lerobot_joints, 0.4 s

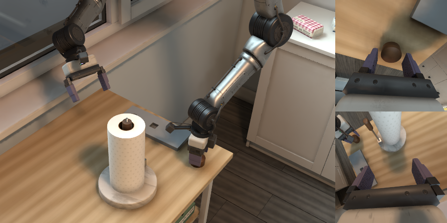R joints -10 9 -20 100 40 -62 122, 347 -58 1021, 23 63 -74, 94 -34 0, 94. L joints -16 17 -22 75 11 -54 119, 200 257 818, 0 0 -100, -98 -18 0, 61. Torso joints 706. Base. Camera 1149 695 1843, -66 -40 -63, -54 84 5
{"right_j1.pos": -9.9, "right_j2.pos": 9.3, "right_j3.pos": -20.5, "right_j4.pos": 100.3, "right_j5.pos": 39.8, "right_j6.pos": -61.7, "right_j7.pos": 122.0, "right_grip.pos": 100, "left_j1.pos": -16.0, "left_j2.pos": 16.9, "left_j3.pos": -21.9, "left_j4.pos": 74.5, "left_j5.pos": 11.2, "left_j6.pos": -53.9, "left_j7.pos": 119.4, "left_grip.pos": 65, "t1.pos": 706.4, "forward.pos": 0.0, "left.pos": 0.0, "turn_left.pos": 0.0}

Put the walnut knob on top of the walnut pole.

{"right_j1.pos": -9.9, "right_j2.pos": 9.3, "right_j3.pos": -20.5, "right_j4.pos": 100.3, "right_j5.pos": 39.9, "right_j6.pos": -61.7, "right_j7.pos": 122.0, "right_grip.pos": 100, "left_j1.pos": -13.7, "left_j2.pos": 15.2, "left_j3.pos": -22.1, "left_j4.pos": 67.6, "left_j5.pos": 11.2, "left_j6.pos": -49.7, "left_j7.pos": 118.2, "left_grip.pos": 65, "t1.pos": 706.5, "forward.pos": -0.1, "left.pos": 0.0, "turn_left.pos": 0.0}
